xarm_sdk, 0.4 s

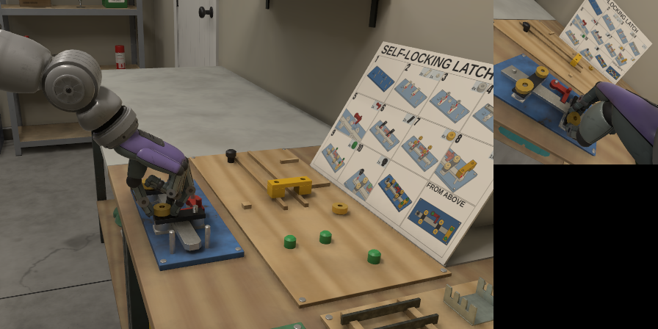R 355 501 45, -2 0 -100, 48 88 -1, 18, tips 14 30 122, 24 62 123, 7 66 123, -8 29 65, -16 31 56. Base. Camera 920 86 376, -64 68 -35, 72 69 3
arm.set_servo_cartesian([355.2, 501.5, 45.0, -179.7, -1.0, 151.6])
arm.set_gripper_position(167)
arm.move_thumb(14.1, 30.5, 121.9)
arm.move_index(24.1, 61.9, 122.7)
arm.move_middle(6.5, 65.6, 123.0)
arm.move_ring(-7.7, 28.8, 64.6)
arm.move_little(-16.4, 31.4, 56.3)
base.move(0.0, 0.0, 0.0)

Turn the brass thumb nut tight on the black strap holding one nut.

arm.set_servo_cartesian([356.4, 501.5, 45.1, -180.1, -0.1, 106.5])
arm.set_gripper_position(32)
arm.move_thumb(15.4, 42.3, 118.0)
arm.move_index(23.1, 56.6, 121.7)
arm.move_middle(6.1, 59.5, 120.8)
arm.move_ring(-7.9, 29.2, 63.3)
arm.move_little(-16.5, 30.5, 57.8)
base.move(-0.1, -0.1, 0.0)
